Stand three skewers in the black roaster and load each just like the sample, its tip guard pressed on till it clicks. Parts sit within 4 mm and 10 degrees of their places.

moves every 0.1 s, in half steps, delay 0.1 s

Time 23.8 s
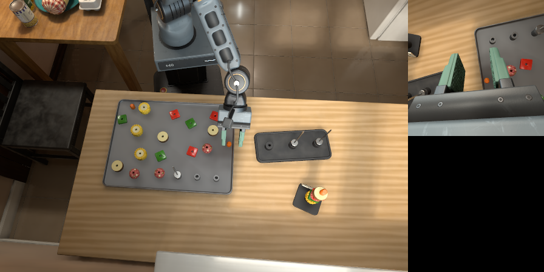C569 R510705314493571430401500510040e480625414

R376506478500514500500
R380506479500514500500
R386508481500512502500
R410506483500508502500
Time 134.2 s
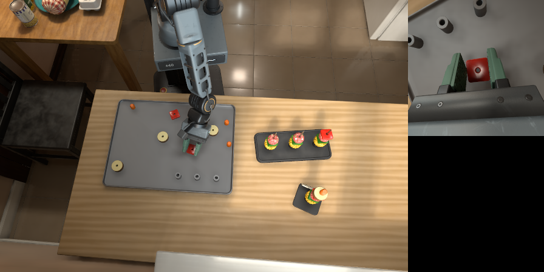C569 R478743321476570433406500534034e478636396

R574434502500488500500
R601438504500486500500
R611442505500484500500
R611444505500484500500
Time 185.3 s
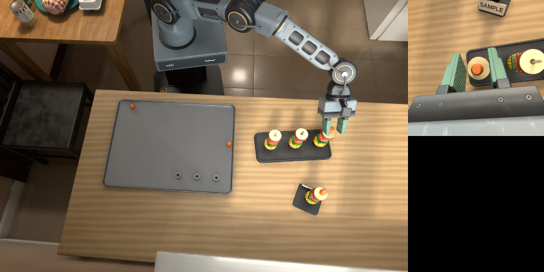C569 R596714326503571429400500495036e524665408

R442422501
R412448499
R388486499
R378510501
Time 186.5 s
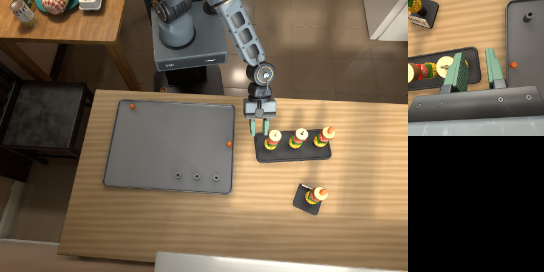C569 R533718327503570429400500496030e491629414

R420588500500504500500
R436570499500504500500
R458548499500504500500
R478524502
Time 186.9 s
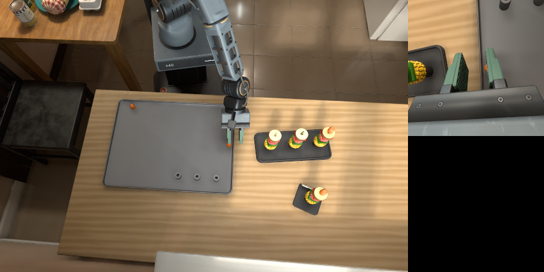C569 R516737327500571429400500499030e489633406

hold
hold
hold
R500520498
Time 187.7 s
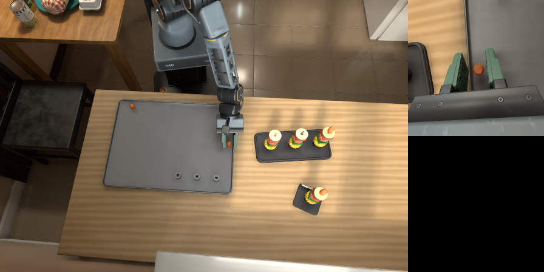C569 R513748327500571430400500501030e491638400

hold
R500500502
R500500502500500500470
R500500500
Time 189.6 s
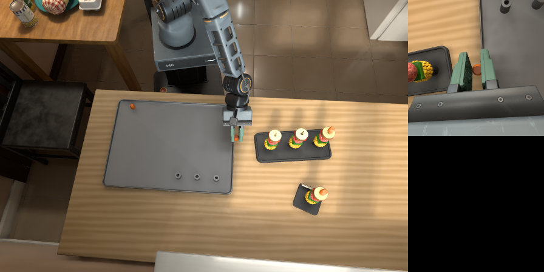C569 R521729327501571429400500499016e488630410

R588420497
R598430496502496500500
R604444498
R612464497500496500500
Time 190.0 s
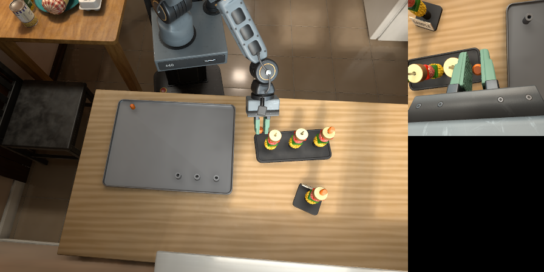C569 R540710327503571429400500497016e492628415

R616482495
R606496496
R588506497
R558520498
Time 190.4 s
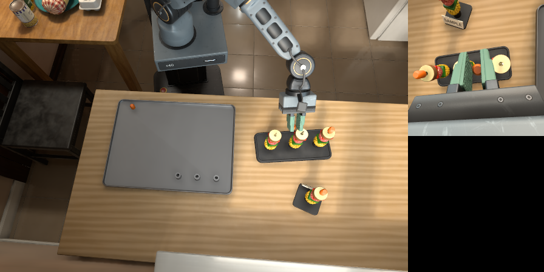C569 R565705326503571430400500495016e504637413

R530528498
R510520499
hold
hold
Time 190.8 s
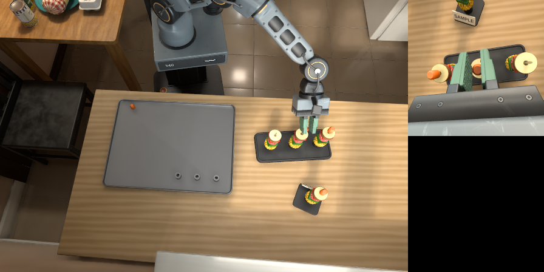C569 R573710325504571429400500495016e510643411

hold
hold
R500504500
R500508500
R500512500
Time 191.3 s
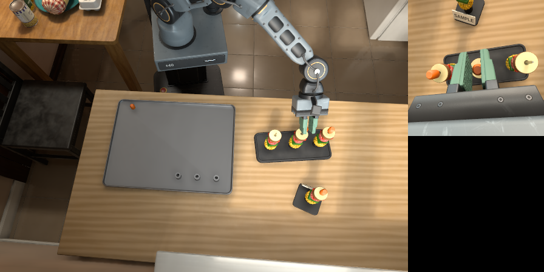C569 R573711326504571429400500495016e510643411

R498512500
R498510500
R500510498
R500512498
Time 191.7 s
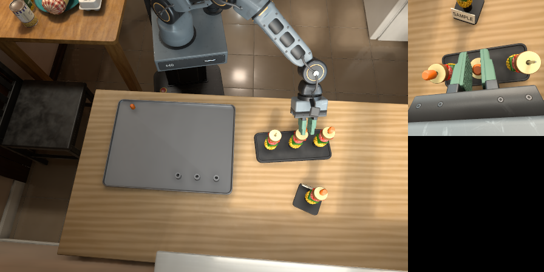C569 R573713326504570429400500495016e510644410

R500512500
R500500500
hold
hold
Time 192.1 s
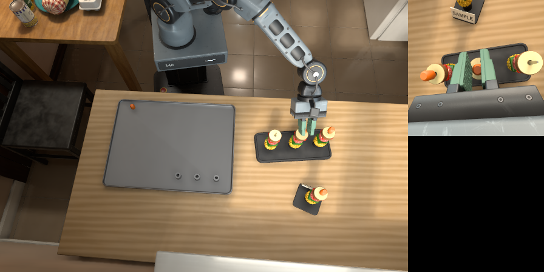C569 R573714325504570429400500495016e511644410

hold
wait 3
R498508500
R498516500
R500520500
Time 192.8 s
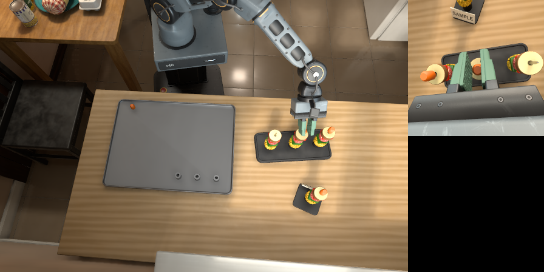C569 R573714325504570429400500495016e511644410

R500520500
R500512500
R498502500
hold
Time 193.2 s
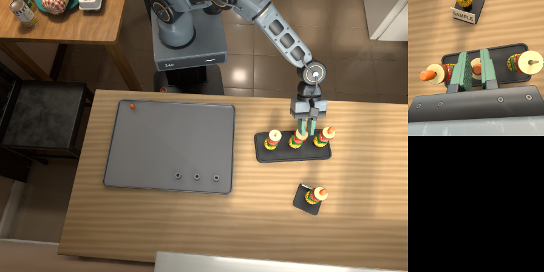C569 R573714326504570429400501495016e511645410

hold
R500500500
hold
R500500500500500502520
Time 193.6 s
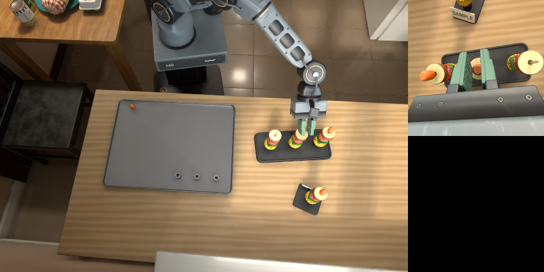C569 R573714326504570429400500495016e511644410

hold
hold
hold
hold
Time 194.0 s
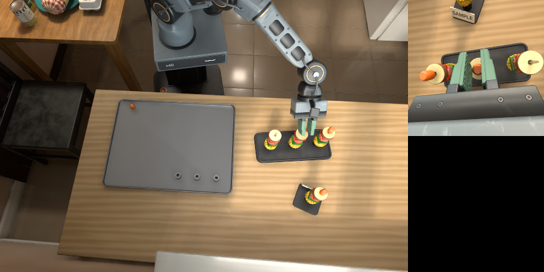C569 R573714326504570429400500495021e511645410

hold
hold
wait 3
R496472500500500500494
R486448503500502500500
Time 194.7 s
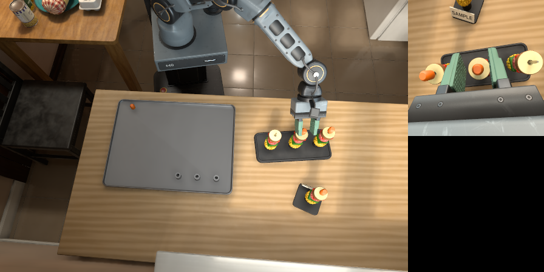C569 R573714326503570429400500495036e511645410

R449446514500508498500
R412462523500514500500
R390482529500520500500
R382500531502522500500
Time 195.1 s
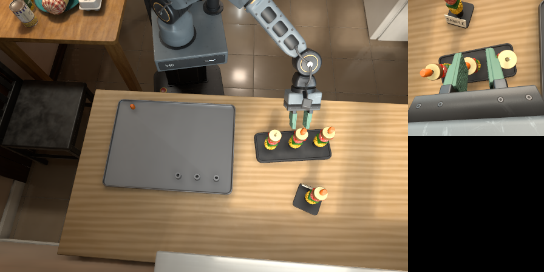C569 R563704328500570429400500500030e503635414

R380510531502522500500
R376514532500524502500
R378518534500526502500
R380522533500528500500
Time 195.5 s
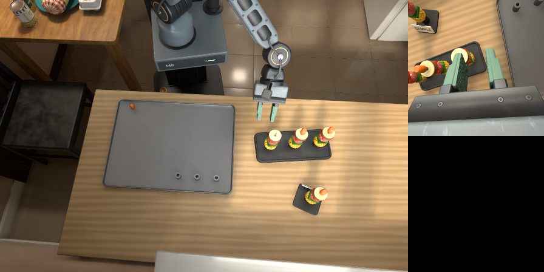C569 R536705335488570430401500517030e490625421

R380528533500528500500
R380532533500530502500
R382534533502532502500
R382536531502532500500
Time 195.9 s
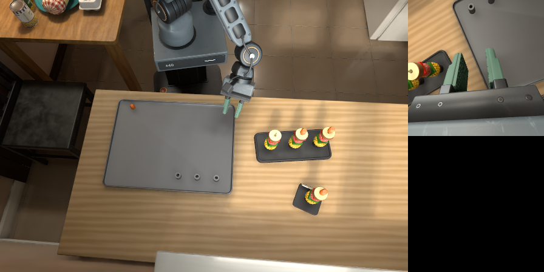C569 R510711343474570434407500537030e481621426

R380536531500534500500
R382536533500536502500
R382536535500538502500
R382538535500540500500
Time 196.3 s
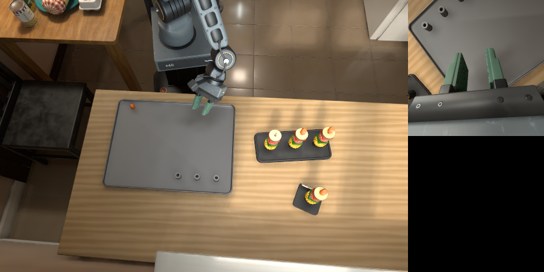C569 R484718350459571443419500559030e475619427

R382538535500542500500
R382536535500544502500
R382536535500546502500
R385536537500548500500
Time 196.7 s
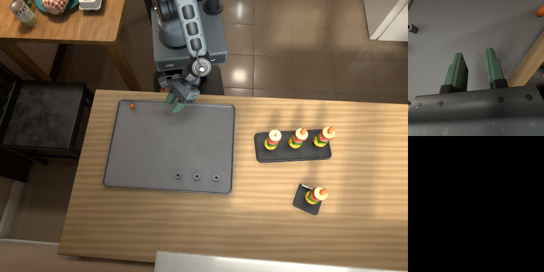C569 R458726358443571458441500581030e471620423

R385536537500548500500
R385536537500546500500
R389536537500546502500
R396532534500544502500
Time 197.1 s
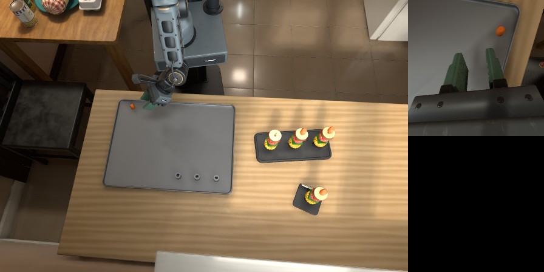C569 R433734366432571481473501596030e465623414

R418526526500534500500
R443518518500522500500
R473508508500512502500
hold
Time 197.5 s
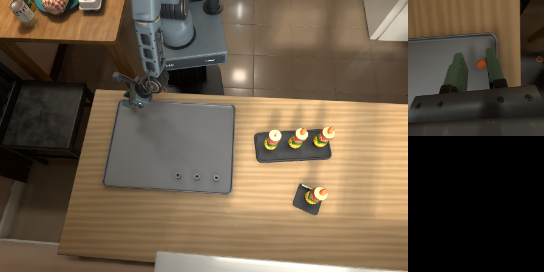C569 R415740372430571498498501600030e456627408

R500500500
hold
R500504500500500500497
R500516498
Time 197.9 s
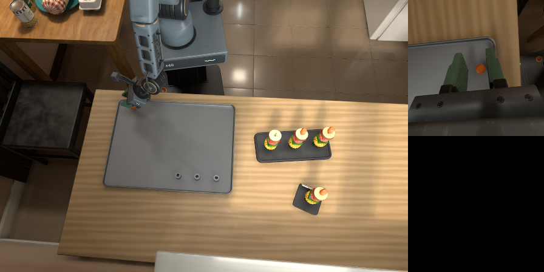C569 R414740372429571500500500600030e456627407

R502530498
R502538498
R500538500
R500530500
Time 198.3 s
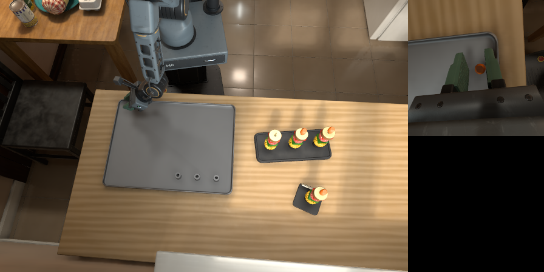C569 R414747372429571500501500600027e455631402

R500522500
hold
R500504500
R500500500
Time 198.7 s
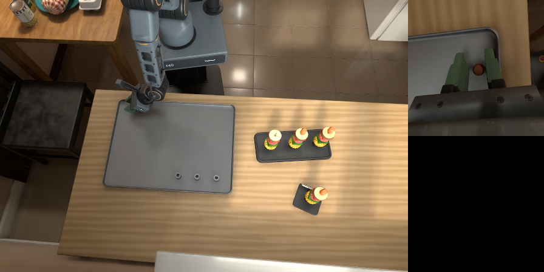C569 R414751372429571500500500600027e454634397

R500500500500500500473
hold
hold
hold
hold
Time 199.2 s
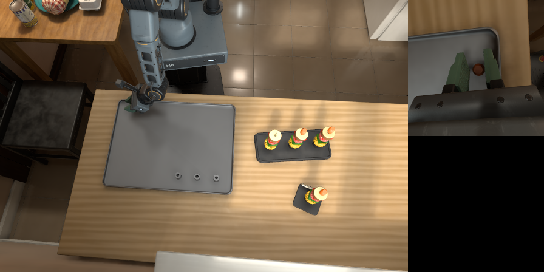C569 R414751372429571500500500600020e454634397

hold
hold
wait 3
R502472500
R506446498500496500500
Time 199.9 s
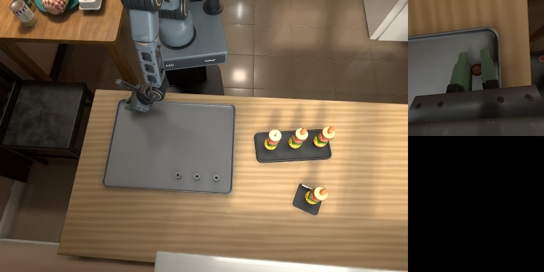C569 R414750372429571500500500600017e454634397

R525436492500488500500
R551438482500478500500
R580446470502466500500
R601454462502456500500
